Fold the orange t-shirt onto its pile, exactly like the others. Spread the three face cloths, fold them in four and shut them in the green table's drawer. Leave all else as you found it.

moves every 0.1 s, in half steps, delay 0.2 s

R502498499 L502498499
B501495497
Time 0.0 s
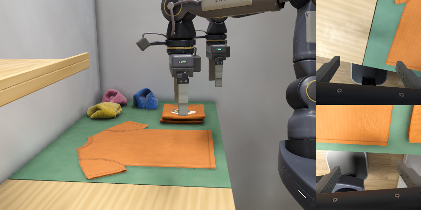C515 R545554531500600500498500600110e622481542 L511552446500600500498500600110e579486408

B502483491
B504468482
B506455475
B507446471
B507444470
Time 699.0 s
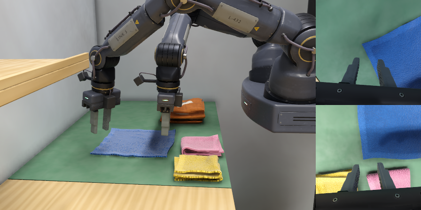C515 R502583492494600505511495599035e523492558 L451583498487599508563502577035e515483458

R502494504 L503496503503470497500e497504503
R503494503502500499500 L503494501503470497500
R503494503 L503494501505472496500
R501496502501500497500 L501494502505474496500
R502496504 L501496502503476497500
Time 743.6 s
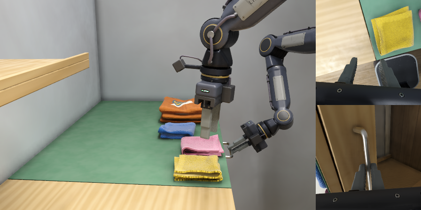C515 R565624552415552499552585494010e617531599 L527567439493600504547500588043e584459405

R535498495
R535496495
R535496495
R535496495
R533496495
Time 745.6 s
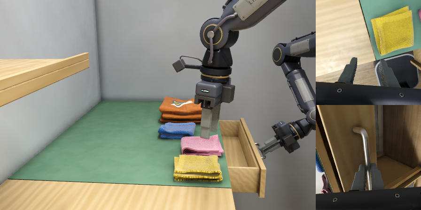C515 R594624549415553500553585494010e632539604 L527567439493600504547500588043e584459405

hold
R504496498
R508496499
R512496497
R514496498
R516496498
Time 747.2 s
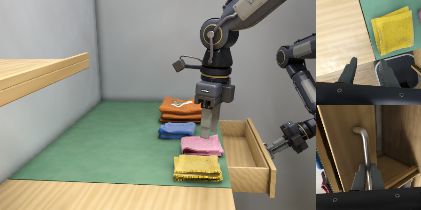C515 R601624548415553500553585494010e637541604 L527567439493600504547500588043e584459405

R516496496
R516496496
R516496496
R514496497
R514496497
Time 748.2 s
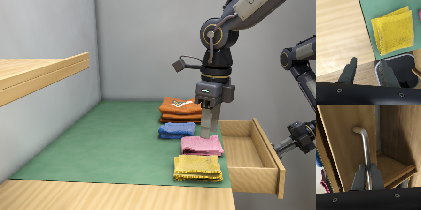C515 R607624547415553500553585494010e641543604 L527567439493600504547500588043e584459405

R514496497
R514496497
R516496496
R516496496
R516496496
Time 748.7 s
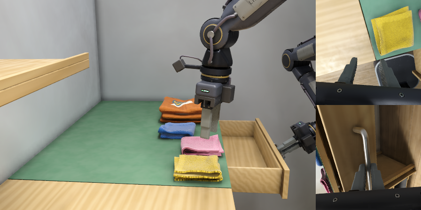C515 R610624547415553500553585494010e643544604 L527567439493600504547500588043e584459405

R516496496
R516496496
R516496496
R516496496
R516496496
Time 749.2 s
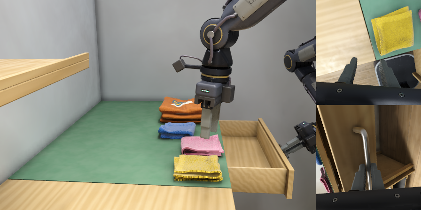C515 R614624546415553500553585494010e645544604 L527567439493600504547500588043e584459405

R514496497
R514496497
R512496497
hold
hold
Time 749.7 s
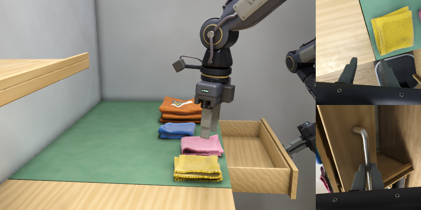C515 R617624546415553500553585494010e647545604 L527567439493600504547500588043e584459405

hold
R504496498498500501504
hold
R504496498498500501510
hold
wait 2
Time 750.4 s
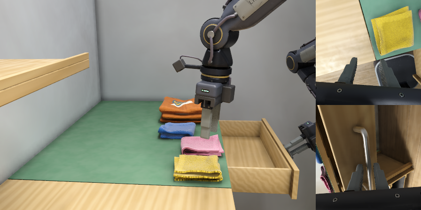C515 R617624546415553500553585493020e647545604 L527567439492600504547500588043e584459405

R500498500500500500505
hold
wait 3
R504498498
R508496499500500500503
R512492497
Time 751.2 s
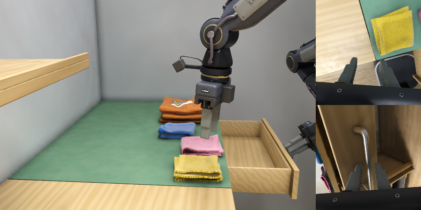C515 R617624546415553500553585493025e647545605 L527567439493600504547500588043e583459405

R513490499
R514490498
R515490500
R514492498
R514492498
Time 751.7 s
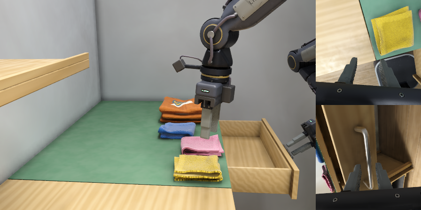C515 R620622546415553499553585493028e649544605 L527567439492600504547500588043e583459405

R513494499
R508494499
hold
hold
hold
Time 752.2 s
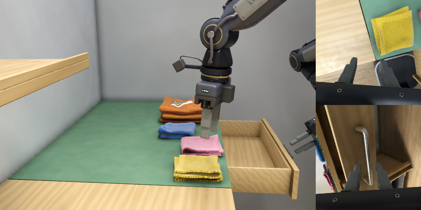C515 R623620546415553499553585493028e651544605 L527567439492600504547500588043e583459405

R503492523501500502500e491480506
R508486546502500504500e490460513
R510480563502500504500
R509476565500500504503
R507472564500500506500
R500470558502500506505
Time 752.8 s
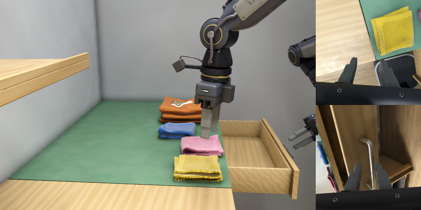C515 R624618554414551500551586494028e650537607 L527567439493600504547500588043e583459405

R486466555502502504500
R474460554502502504506
R465460547502502504500
R459464536502502504500
R453470521
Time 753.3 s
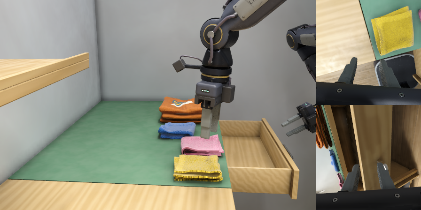C515 R621609570412548501548588494034e647520610 L527567439492600504547500588043e583459405

R451474507502502499500
R447478498502502495503e454462488
R442480491501502491500e446458483
R438482486500502489500
R435484483499502487500
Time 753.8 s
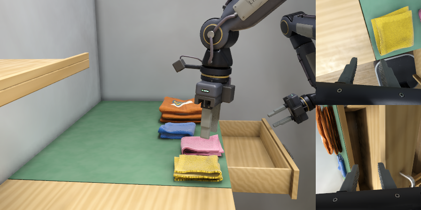C515 R609602575412548502548588494037e639507608 L527567439492600504547500588043e583459405

R436486481498502486500
R433484479498500484503
R435484479500500483500
R436484476500502485500
R440482475500502485500
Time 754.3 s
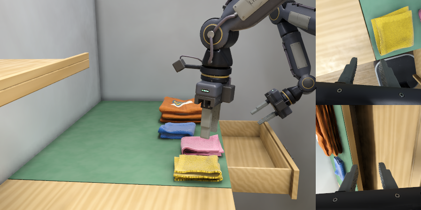C515 R591598571419559503559581492040e624494601 L527567439492600504547500588043e584459405

R442480474500502483500
R445478471500500483500
R448476467501500482504
R449474465501502480500e461436425
R450474462500502478505
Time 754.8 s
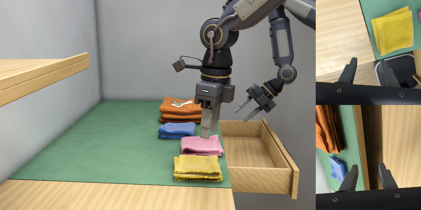C515 R575593564429570503570571491040e612478588 L527567439492600504547500588043e584459405

R449474460500500478500
R451476459500500478500
R452478461501502480500
R448480463501500480500
R448484467500500478500
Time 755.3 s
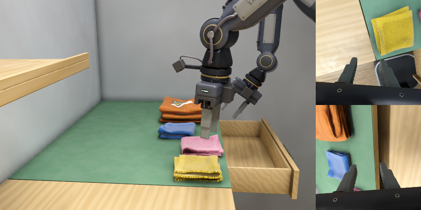C515 R561587554444583504582556491045e604463568 L527567439493600504547500588043e583459405

R445490471500500478500
R437496474499500481500
R433502479499500481500
R429506484499498481500
R430508487500498483500
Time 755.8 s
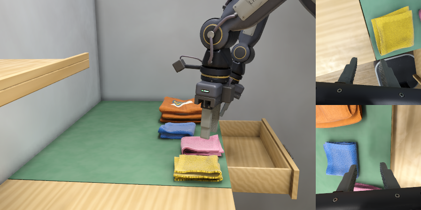C515 R546584546460592504591540491045e597457543 L527567439492600504547500588043e584459405

R440510490498498486500
R453508491499498487500
R477504496
hold
hold
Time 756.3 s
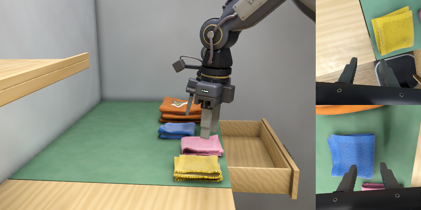C515 R528587542475597502596525492045e587466527 L527567439492600504547500588043e584459405

hold
hold
R501500502
hold
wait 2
R498516501500504500500
